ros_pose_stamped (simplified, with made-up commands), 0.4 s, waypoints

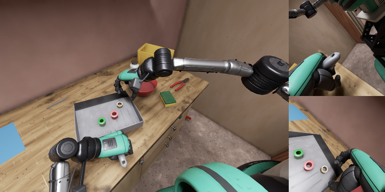R 470 290 170, 7 9 -99, 72 68 12, 46, tips 15 16 124, 24 78 126, 6 78 125, -10 40 62, -22 40 56. L 281 317 48, 11 -30 -95, -10 95 -31, 0, tips 14 -43 119, 21 -41 64, 5 -40 65, -9 -32 64, -18 -30 61. Camera 91 331 539, 68 -22 -70, -24 -97 6
right_pose: {position: {x: 0.4703, y: 0.2895, z: 0.1704}, orientation: {x: 0.394, y: 0.917, z: 0.056, w: 0.015}}
right_gripper: {position: 0.0465}
right_thumb: {thumb_x: 0.0148, thumb_y: 0.0162, thumb_z: 0.1244}
right_index: {index_x: 0.0236, index_y: 0.0777, index_z: 0.1255}
right_middle: {middle_x: 0.0059, middle_y: 0.0777, middle_z: 0.1254}
right_ring: {ring_x: -0.0099, ring_y: 0.0402, ring_z: 0.0616}
right_little: {little_x: -0.0216, little_y: 0.0401, little_z: 0.0565}
left_pose: {position: {x: 0.2807, y: 0.3168, z: 0.0481}, orientation: {x: -0.057, y: 0.985, z: -0.154, w: 0.048}}
left_gripper: {position: 0.0000}
left_thumb: {thumb_x: 0.0137, thumb_y: -0.0429, thumb_z: 0.1187}
left_index: {index_x: 0.0214, index_y: -0.0413, index_z: 0.0641}
left_middle: {middle_x: 0.0047, middle_y: -0.0397, middle_z: 0.0646}
left_ring: {ring_x: -0.0088, ring_y: -0.0319, ring_z: 0.0643}
left_little: {little_x: -0.0183, little_y: -0.0302, little_z: 0.0610}

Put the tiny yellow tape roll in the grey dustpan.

right_pose: {position: {x: 0.4427, y: 0.1990, z: 0.1780}, orientation: {x: 0.353, y: 0.935, z: 0.019, w: 0.005}}
right_gripper: {position: 0.0474}
right_thumb: {thumb_x: 0.0149, thumb_y: 0.0162, thumb_z: 0.1244}
right_index: {index_x: 0.0235, index_y: 0.0782, index_z: 0.1255}
right_middle: {middle_x: 0.0059, middle_y: 0.0773, middle_z: 0.1254}
right_ring: {ring_x: -0.0098, ring_y: 0.0401, ring_z: 0.0649}
right_little: {little_x: -0.0215, little_y: 0.0397, little_z: 0.0592}
left_pose: {position: {x: 0.2809, y: 0.3161, z: 0.0492}, orientation: {x: -0.056, y: 0.985, z: -0.152, w: 0.054}}
left_thumb: {thumb_x: 0.0142, thumb_y: -0.0456, thumb_z: 0.1178}
left_index: {index_x: 0.0204, index_y: -0.0424, index_z: 0.0624}
left_middle: {middle_x: 0.0054, middle_y: -0.0410, middle_z: 0.0630}
left_ring: {ring_x: -0.0095, ring_y: -0.0316, ring_z: 0.0641}
left_little: {little_x: -0.0160, little_y: -0.0317, little_z: 0.0567}
